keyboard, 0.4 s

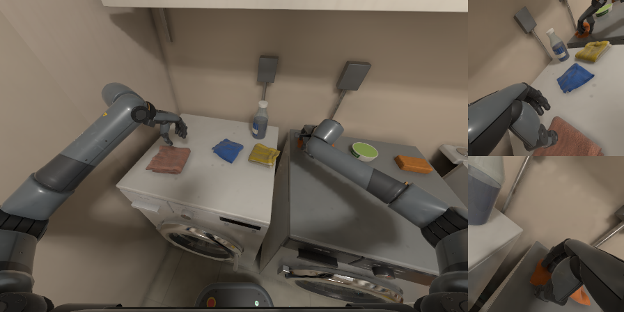R 329 487 561, 4 98 20, 24 -20 95, 36, tips 17 20 124, 26 73 125, 6 73 125, -15 74 121. L -224 387 471, 0 100 -1, -56 -1 -83, 41, tips 16 -18 123, 26 -76 124, 6 -76 124, -15 -76 121. Base. Head 0 46. Camera 1365, 0 72 70, 100 0 0

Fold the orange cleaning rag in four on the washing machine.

R> f12
